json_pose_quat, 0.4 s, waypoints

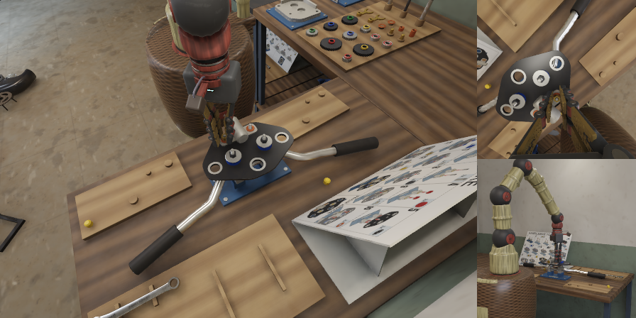R 445 -95 991, 0 0 -100, -62 -78 1, 15. Camera 807 -197 1422, -54 20 -82, 43 90 -7
{"arm": {"position": [0.445, -0.095, 0.991], "rotation": [0.003, 0.944, -0.330, -0.001], "gripper": 0.015}}

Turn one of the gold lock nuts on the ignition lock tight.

{"arm": {"position": [0.443, -0.098, 0.992], "rotation": [0.003, 0.847, -0.532, -0.002], "gripper": 0.008}}
